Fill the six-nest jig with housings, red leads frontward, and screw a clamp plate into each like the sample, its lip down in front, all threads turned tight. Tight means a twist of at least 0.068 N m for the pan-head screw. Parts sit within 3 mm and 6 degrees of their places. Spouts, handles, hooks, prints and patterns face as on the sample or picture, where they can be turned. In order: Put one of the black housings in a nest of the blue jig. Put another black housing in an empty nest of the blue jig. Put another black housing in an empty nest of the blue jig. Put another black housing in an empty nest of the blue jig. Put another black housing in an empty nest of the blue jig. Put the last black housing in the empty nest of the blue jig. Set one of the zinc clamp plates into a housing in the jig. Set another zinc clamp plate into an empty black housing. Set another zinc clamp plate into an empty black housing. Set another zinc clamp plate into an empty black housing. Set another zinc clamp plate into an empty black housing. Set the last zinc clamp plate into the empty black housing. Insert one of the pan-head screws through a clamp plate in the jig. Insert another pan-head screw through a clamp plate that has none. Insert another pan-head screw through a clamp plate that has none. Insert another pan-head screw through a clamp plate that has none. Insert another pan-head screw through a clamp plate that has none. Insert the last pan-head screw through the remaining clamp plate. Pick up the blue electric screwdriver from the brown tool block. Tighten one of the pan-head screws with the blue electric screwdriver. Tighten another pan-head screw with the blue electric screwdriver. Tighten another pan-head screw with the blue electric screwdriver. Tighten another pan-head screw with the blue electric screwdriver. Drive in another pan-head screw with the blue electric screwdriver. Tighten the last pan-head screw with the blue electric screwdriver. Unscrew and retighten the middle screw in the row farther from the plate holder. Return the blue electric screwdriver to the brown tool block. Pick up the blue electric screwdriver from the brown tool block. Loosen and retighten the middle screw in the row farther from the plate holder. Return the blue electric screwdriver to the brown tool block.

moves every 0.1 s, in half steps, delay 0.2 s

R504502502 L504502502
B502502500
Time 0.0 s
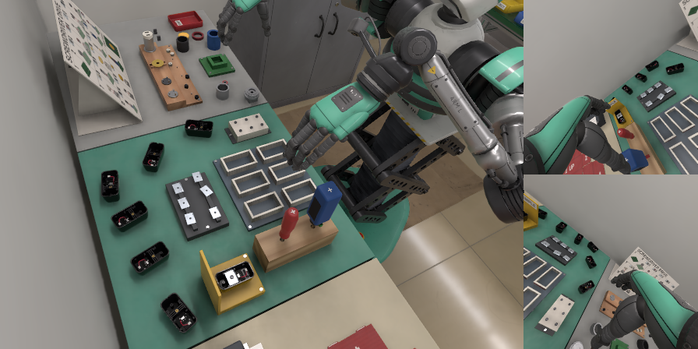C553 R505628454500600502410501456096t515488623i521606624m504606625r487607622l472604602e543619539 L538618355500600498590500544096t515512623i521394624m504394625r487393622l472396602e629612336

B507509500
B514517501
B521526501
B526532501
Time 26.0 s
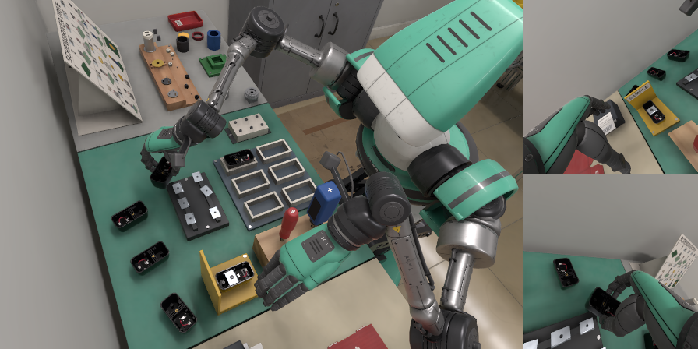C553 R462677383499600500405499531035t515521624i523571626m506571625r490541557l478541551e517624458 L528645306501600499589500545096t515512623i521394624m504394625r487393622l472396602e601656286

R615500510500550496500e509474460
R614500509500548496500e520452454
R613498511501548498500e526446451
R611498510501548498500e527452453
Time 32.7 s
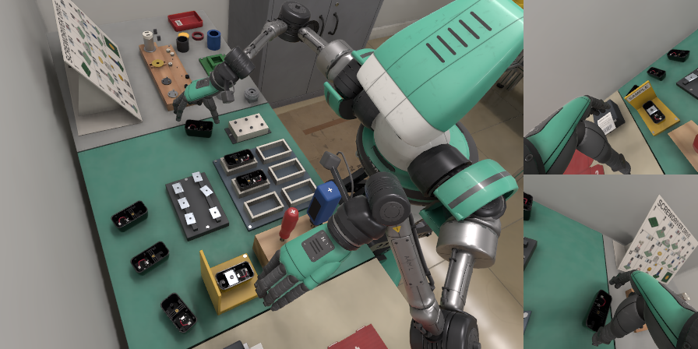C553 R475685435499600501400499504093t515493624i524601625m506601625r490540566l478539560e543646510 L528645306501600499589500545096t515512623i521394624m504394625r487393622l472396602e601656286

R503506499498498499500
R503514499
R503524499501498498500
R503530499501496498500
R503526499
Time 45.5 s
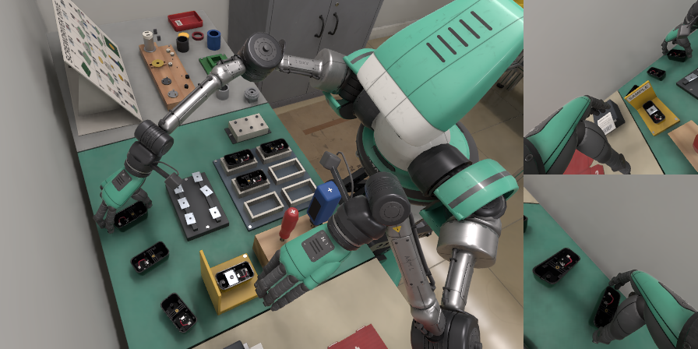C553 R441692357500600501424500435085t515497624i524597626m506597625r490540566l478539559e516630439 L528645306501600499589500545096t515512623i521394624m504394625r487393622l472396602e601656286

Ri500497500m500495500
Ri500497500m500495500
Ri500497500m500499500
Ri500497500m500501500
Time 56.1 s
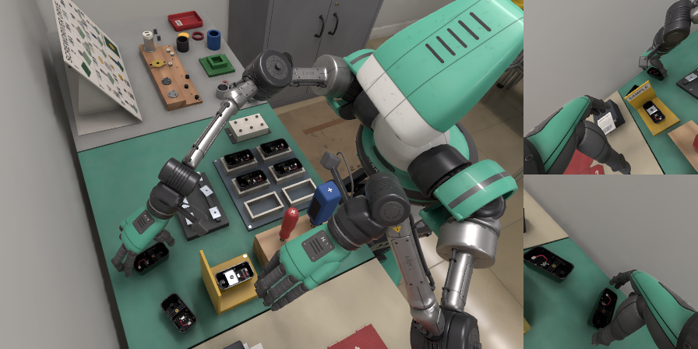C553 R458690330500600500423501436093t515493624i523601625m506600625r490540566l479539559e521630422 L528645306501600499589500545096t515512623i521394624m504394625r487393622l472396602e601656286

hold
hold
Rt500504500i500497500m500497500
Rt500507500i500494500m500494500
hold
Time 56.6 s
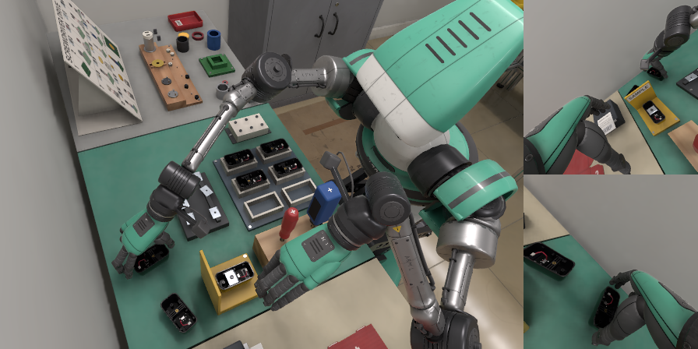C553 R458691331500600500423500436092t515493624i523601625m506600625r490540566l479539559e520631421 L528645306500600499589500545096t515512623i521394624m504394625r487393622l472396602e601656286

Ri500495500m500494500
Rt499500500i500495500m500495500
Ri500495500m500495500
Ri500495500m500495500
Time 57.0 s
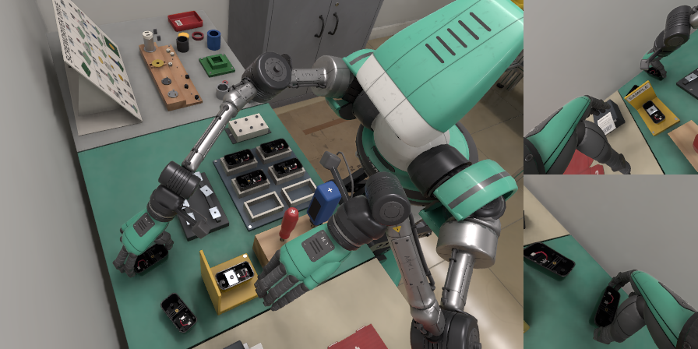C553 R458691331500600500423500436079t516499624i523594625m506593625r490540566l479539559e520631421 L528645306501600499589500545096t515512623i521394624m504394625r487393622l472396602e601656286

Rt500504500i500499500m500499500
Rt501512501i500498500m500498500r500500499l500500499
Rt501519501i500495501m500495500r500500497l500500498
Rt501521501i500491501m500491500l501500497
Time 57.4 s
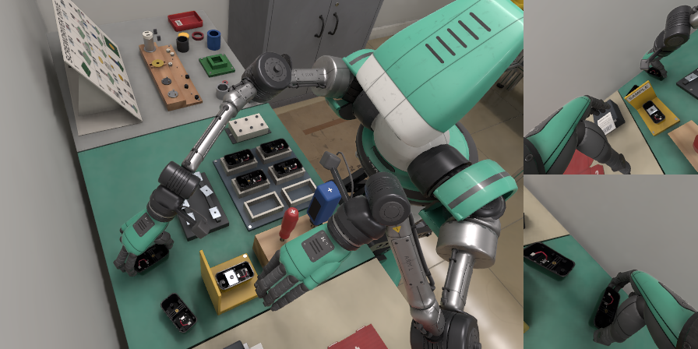C553 R458691330500600500423500436078t515498624i523590625m506591625r490540566l479539559e520631421 L528645306501600499589500545096t515512623i521394624m504394625r487393622l472396602e601656286

R507490504i499489501r500500497
R506476505i499488500m500489499r500500497l501501497
R509454509499496502500r500500497
R516436517499488502500t500519500r500500497l500500498
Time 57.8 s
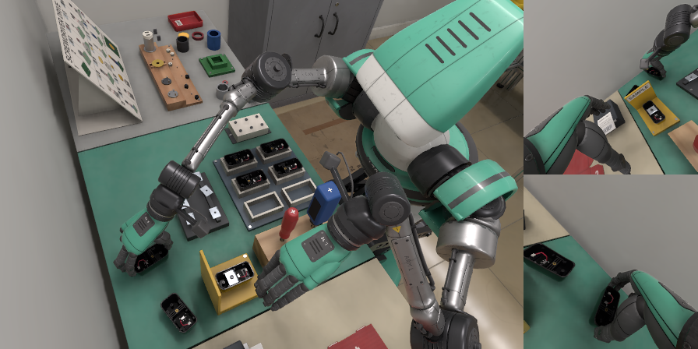C553 R458690330500600500423501436075t515501624i524591626m506591626r490540562l479539557e520631422 L528645306501600499589500545096t515512623i521394624m504394625r487393622l472396602e601656286

R531432537500468500500i500490500r500500497l500500498e491484536
R547440559500448500500
R558464573500434500500
R565486581500426500500i499490500r500501498l500501498
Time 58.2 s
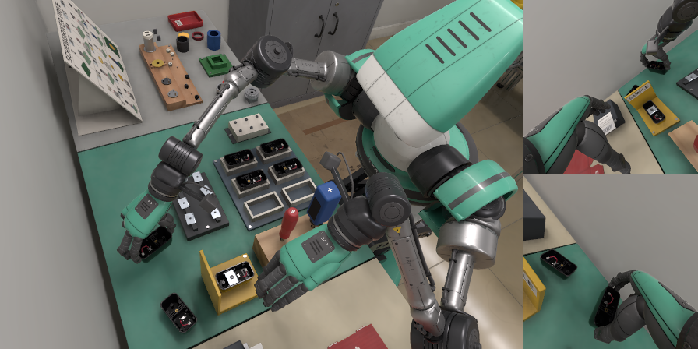C553 R462678335500600500435500424075t515501624i524590625m506591625r490540559l479540554e520625428 L528645306500600499589500545096t515512623i521394624m504394625r487393622l472396602e601656286

R566500583500422500500
R567502582501422498500e487546563
R570502576501424498500r499501499l500501499e491542545
R574502572501424498500e495536533
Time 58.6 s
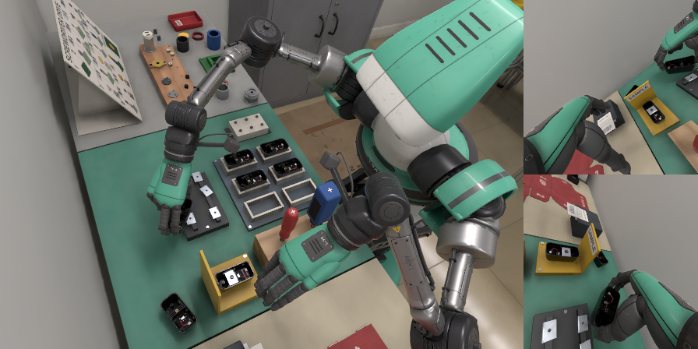C553 R475674352499600500483499401075t515500624i524590625m506591625r491541557l479541552e516628452 L528645306501600499589500545096t515512623i521394624m504394625r487393622l472396602e601656286

R577504566501422498500e496530518
R580502559501422498500r500502499
R584502552501422498500
R588504547502422496500
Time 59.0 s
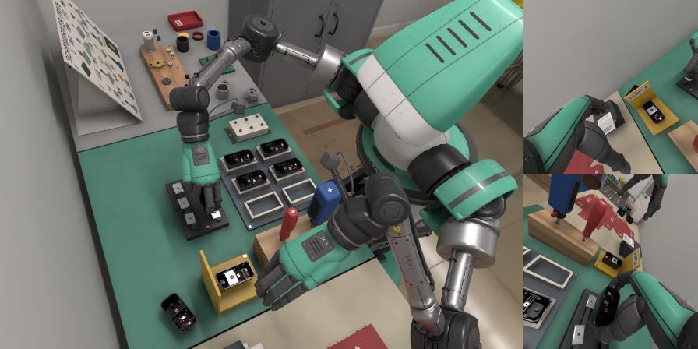C553 R489674366499600499538499408075t515500624i524590625m506591625r490542556l478541551e515634464 L528645306500600499589500545096t515512623i521394624m504394625r487393622l472396602e601656286

R590502539504424497500e493512479
R595502533503424499500e493508474
R600502524503422499500e492504463
R601502520501422498500e491504455
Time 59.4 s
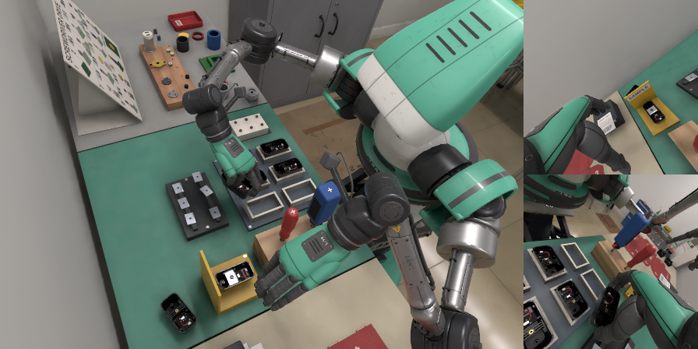C553 R507674376499600499582500442075t515500624i524590625m506591625r490543556l478541551e515637466 L528645306501600499589500545096t515512623i521394624m504394625r487393622l472396602e601656286

R605502518501424498500e491504451
R606504516503424499500e491508446
R600502513503426499500e492504438
R593504510503432499500e494502439
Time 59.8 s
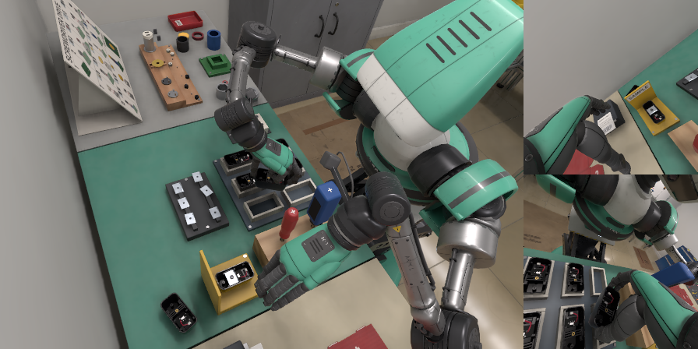C553 R529674380500600499600500495075t515501624i524590625m506591625r490543556l478541551e514636462 L528645306501600499589500545096t515512623i521394624m504394625r487393622l472396602e601656286

R578518509501446498500e495508446
R556532507501460498500
R530532506501478498500
R514524503500492500500
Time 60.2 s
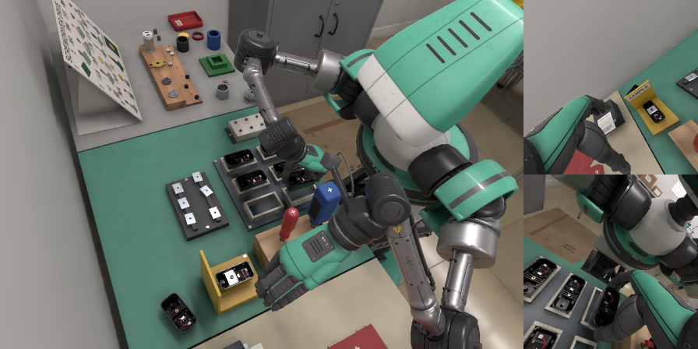C553 R546676382500600500592500539075t515501624i524590625m506591625r490543556l478541551e513636452 L528645306501600499589500545096t515512623i521394624m504394625r487393622l472396602e601656286

R504514502
R502508501
hold
hold
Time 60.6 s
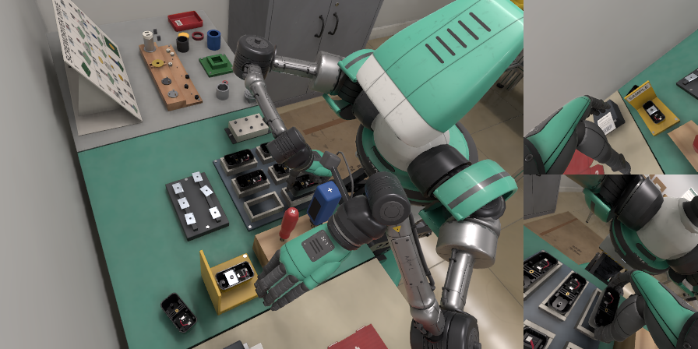C553 R548681383500600500589500545075t515501624i524590625m506591625r490543556l478541551e513638449 L528645306500600499589500545096t515512623i521394624m504394625r487393622l472396602e601656286

hold
R501510503
R499520502499502497500
R499530502
R499532502
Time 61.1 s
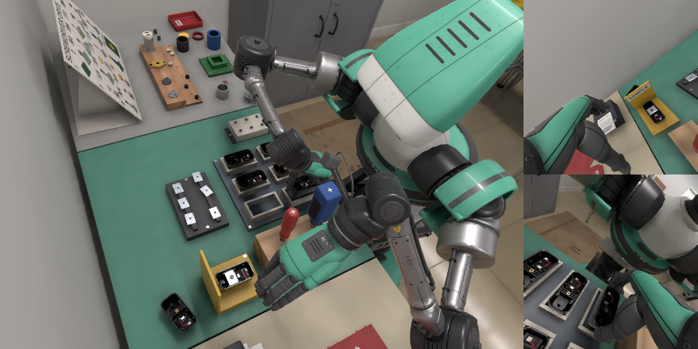C553 R548682383501600500589500545075t515501624i524590625m506591625r490543556l478541551e513639449 L528645306500600499589500545096t515512623i521394624m504394625r487393622l472396602e601656286

R502528501e499512493
R504518502
R504510502
hold
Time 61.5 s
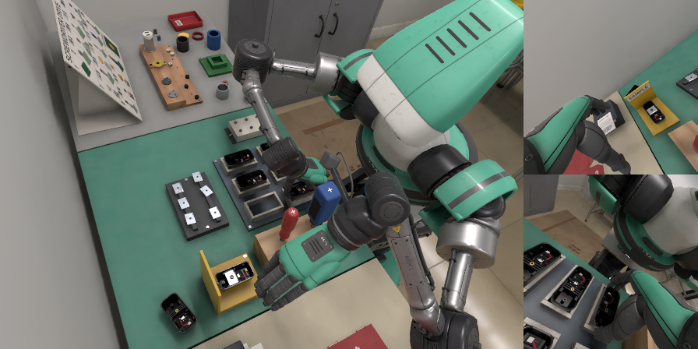C553 R548688383502600500590499544075t515501624i524590625m506591625r490543556l478541551e512642450 L528645306501600499589500545096t515512623i521394624m504394625r487393622l472396602e601656286

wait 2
Rt502520500m500491499 Lr500502500
Li501500500m501500500r500520501l501508504
Li502500500r501552487l503537506
Lm502500500r502563458l507561486
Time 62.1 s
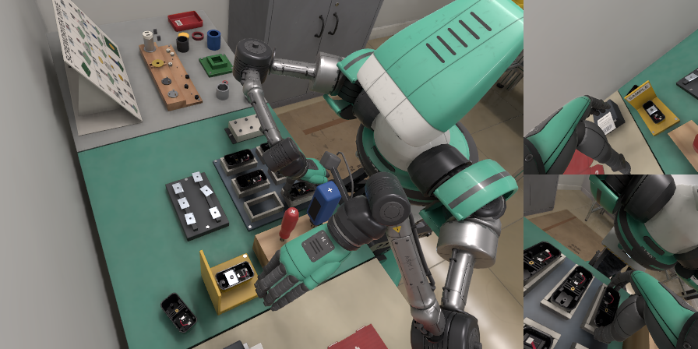C553 R548689383502600499590499544075t515500624i524590625m506590625r490543556l478541551e513642450 L528645306501600499589500545096t515512623i521394624m504394625r488395622l472396602e601656286

Li502500500r502544447l506555457
Lr502516459l505528452
Lr501502485l501504471
Ll500499491
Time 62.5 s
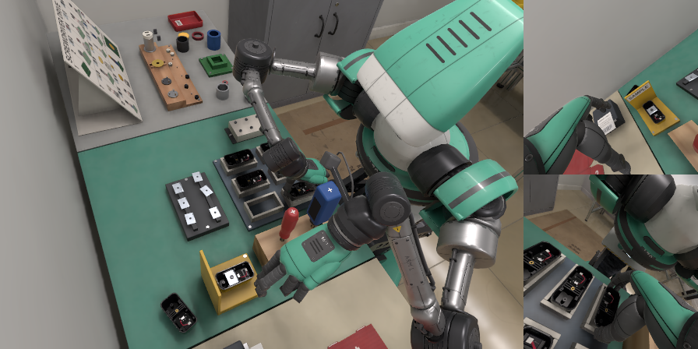C553 R548689383502600499590499544075t515500624i524590625m506590625r490543556l478541551e513642450 L528645306500600499589500545096t515512623i523395624m506394625r489460577l480461578e601656286

Lr500500498l500499498
Lr500499497l500500498e510486494
Lr500499497l500500499e525468485
L504500500500500500500e532460484
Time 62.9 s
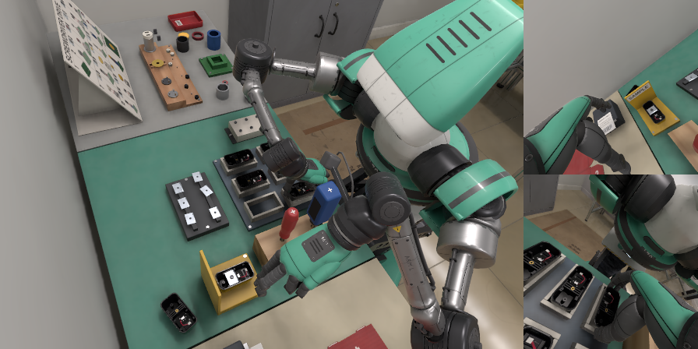C553 R548689383502600499590499544075t515500624i524590625m506590625r490543556l478541551e513642450 L528645306501600499589500545096t515512623i524395624m506394625r490461568l479461560e601656286

Le531460486
Le529460490
R502502501 L502502501e523464494
Le512480497
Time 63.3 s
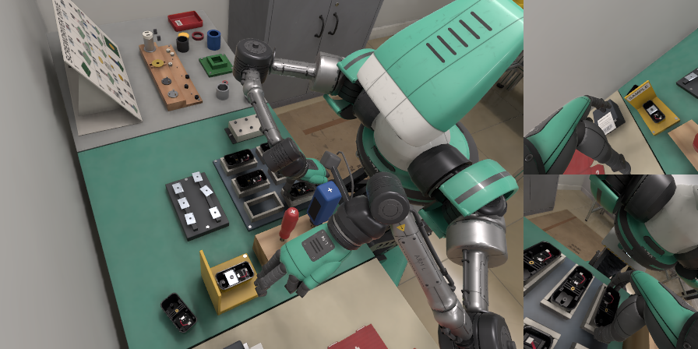C553 R548689383502600499590499544075t515500624i524590625m506590625r490543556l478541551e513642450 L528645306501600498589500545096t515512623i524395624m506394625r490460567l479461560e609648282

hold
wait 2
Rt501519500 Li500502501
Rt500509501i500495501m500496500 Lt500494501i500509501m500506500
Rt500499500i500501500m500500501 Lt500489501i500514501m500512500
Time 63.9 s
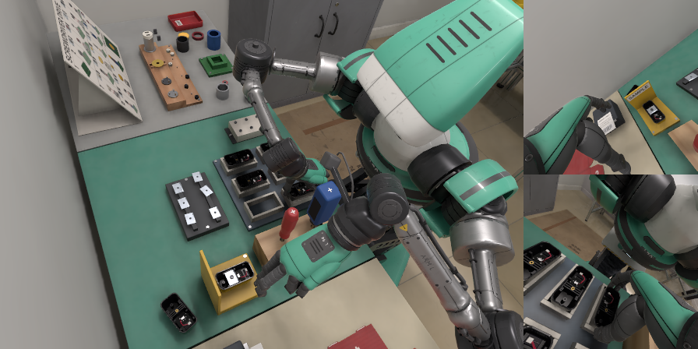C553 R548689383502600499590499544075t516500624i524590625m506590625r490543556l478541551e513642450 L528645306500600499589500545096t515512623i524395624m506394625r490460567l479461560e613642281

Rm500501500 Lt500488501i500512500m500512500
Rt500499500i500502500m500502500 Lt500487500i500510499m500512500
Rt500499500i500502500m500502499 Lt500487500i500511500m500512500
Rt500497500i500503500m500503500 Lt500489500i500505500m500512500
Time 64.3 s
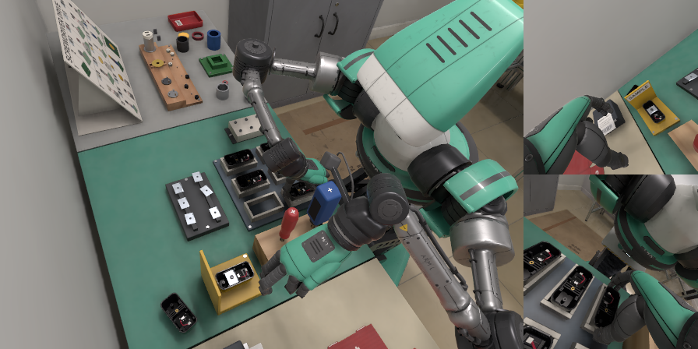C553 R548689383502600499590499544079t516498624i524592625m506592625r490543556l478541551e513642450 L528645306500600499589500545079t515501624i524409625m506405625r490460567l479461560e613642281

Rt500493500i500508500m500508500r500499502l501498502 Lt500494500i500505500m500505500
Rt500495500r500498506l500498505 Lt500499500i500501500m501500500
Rt500498500r500498505l500499504 Lt500489499i500507499m500504499r500500498l500500499
Rr500497504l499501504 Lt500498500i500501500m500502500r500500499l501500500
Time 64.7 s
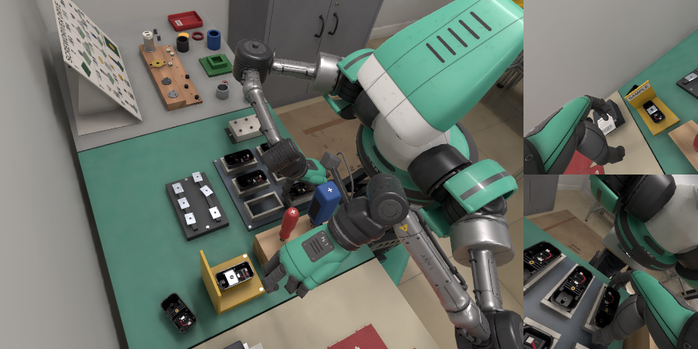C553 R548689383502600499590499544090t515493624i524598625m506598625r490542557l479540552e513642450 L528645306500600499589500545057t515489624i524417625m506417625r490460567l479461560e613642281

Rr500499505l501500504 Lt500490499i500505500m500506499r500500499l500500499
Rl501499504 Lt500504500i500498500m500500501r500500501l500500501
R502494501 Li500498500m500499500
R504484502r500500502
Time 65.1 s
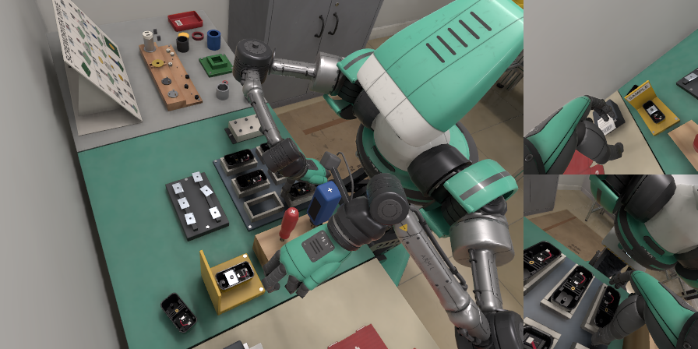C553 R548689383502600499590499544093t516493624i524601625m506600625r490540563l478540557e513642450 L528645306500600499589500545047t515482624i524421625m506420625r490460565l479461559e613642281

R497470510500508500500r500500501 Lm500499500
R487460522500520500500
R474458541500538500500 L496502503
R459464560500558500500e517494602 L484504501500498500500
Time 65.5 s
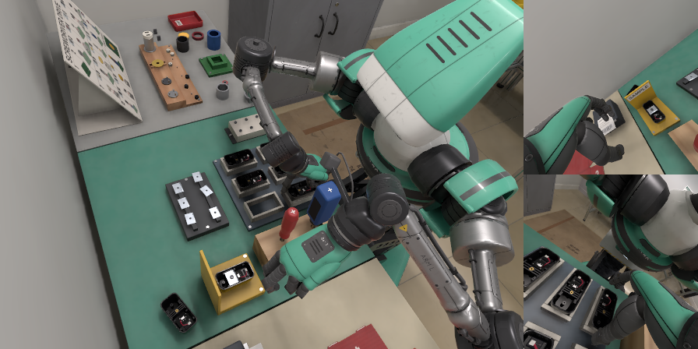C553 R547684384502600500591499540093t516493624i524601625m506600625r490540566l479539559e513641451 L528645306500600499589500545054t515487624i524419625m506419625r490460566l479461560e613642281

R451466574500570500500e531496624 L461508499501492498500
R445464580500576500500e544502624 L437512496502488496500
R445464580500578500500 L417516493503486495500
R445464580500578500500 L401518489502482496500
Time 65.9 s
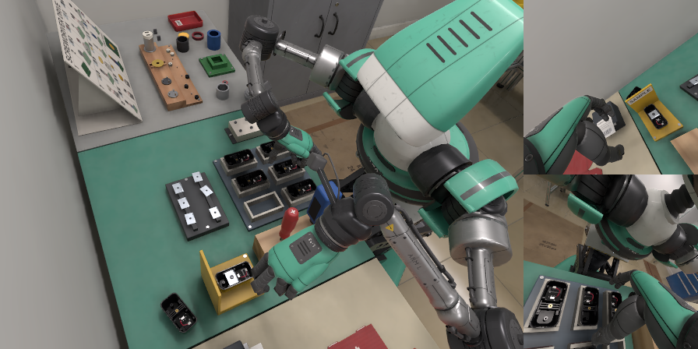C553 R538676397501600499600499498093t516493624i524601625m506601625r490540566l479539559e517639473 L522646305502600499588499548054t515487624i524419625m506419625r490460566l479461560e610642282

R445466580500578500500 L392522489504480497500
R444464582500578500500 L390522489504480497500
R445464580502578501500 L394520489504482497500
R446464578502576501500 L401518489503484499500
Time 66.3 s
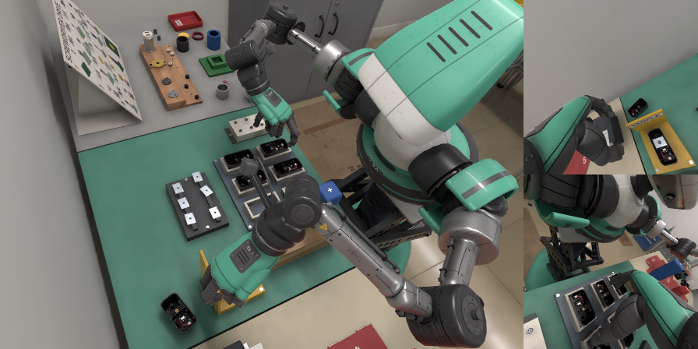C553 R525668414500600498582499443093t516493624i524601625m506601625r490540566l479539559e531642499 L500650303506600503581493559054t515487624i524419625m506419625r490460566l479461560e594640291

R447464577500574500500 L421530493503486499500
R447464577500576500500 L446548496500488500500
R446464578500578500500 L470572497499492502500
R446464578500576500500e525514512 L490594497e489542504
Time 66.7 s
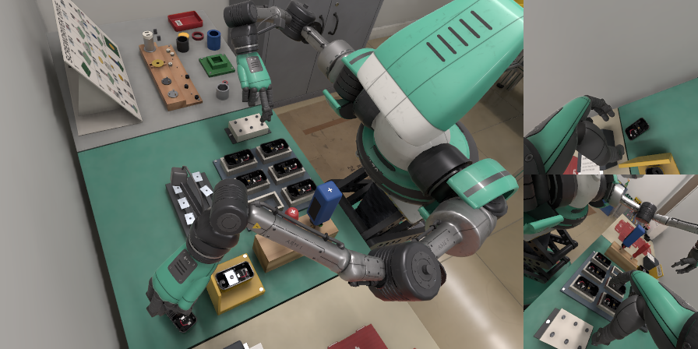C553 R513660430500600499538499407093t516493624i524601625m506601625r490540566l479539559e547646512 L481656300509599507573489567054t515487624i524419625m506419625r490460566l479461560e578636307

R446464578502576501500 L501602498e498550490
R446462578502578501500 L504594500e499548493
R446464578501578498500 L505574503
R447464577500574500500 L505546503
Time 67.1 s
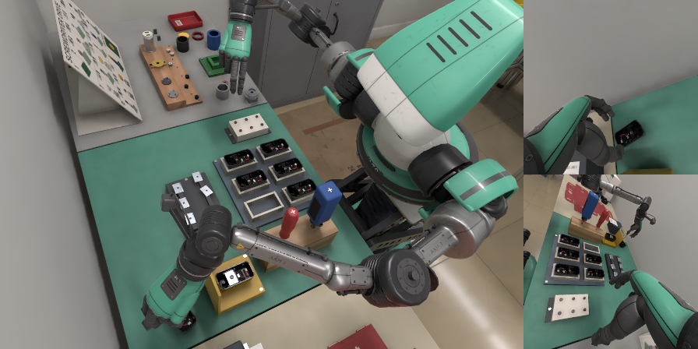C553 R501652447500600499480499402093t516493624i524601625m506601625r490540566l479539559e557650517 L477675300508599506572490569054t515487624i524419625m506419625r490460566l479461560e576643307

R454470567502564501500 L505524503
R466478552502552501500 L504512502
R477490533502536501500
R487506518502520501500
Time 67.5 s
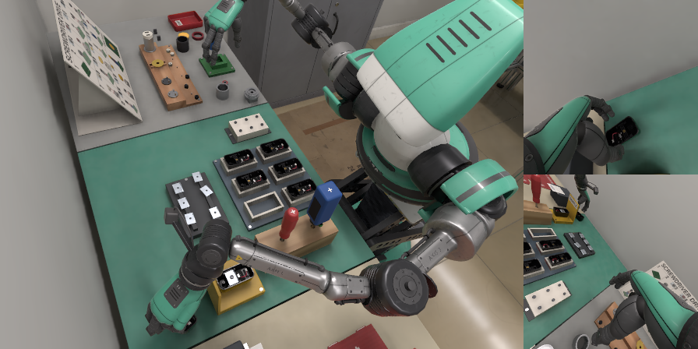C553 R490645462500600499434499425093t516493624i524601625m506601625r490540566l479539559e559651518 L477684300508600506572490569054t515487624i524419625m506419625r490460566l479461560e578649305

R494512508502508501500 L505500503
R498508504502502501500
hold
hold
